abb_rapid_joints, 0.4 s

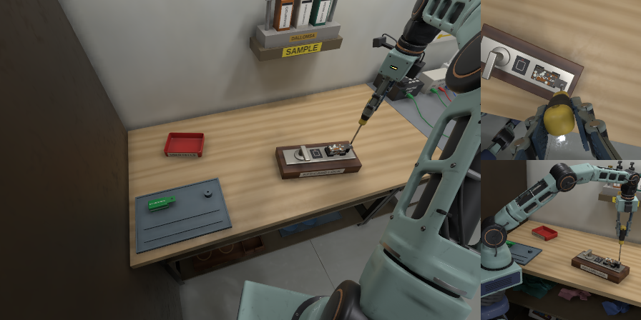R joints 23 49 21 56 -13 77 -63, 655 -129 272, 2 5 -100, 84 -54 -1, 31. Torso joints 405. Base. Head 12 51. Camera -6 150 736, 61 13 -78, 21 -98 0
MoveAbsJ [22.9,48.7,21.2,56.1,-13.3,76.9,-62.8], vmax, fine, tool0;
g_MoveTo 31.1;
Set_torso [405.2];
Set_base [0.0,0.0,0.0];
Set_head [12.1,51.1];

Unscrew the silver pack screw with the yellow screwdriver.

MoveAbsJ [17.8,45.0,11.6,61.0,-7.3,72.1,-10.1], vmax, fine, tool0;
g_MoveTo 0.3;
Set_base [-0.2,-0.1,0.0];
Set_head [11.9,51.0];
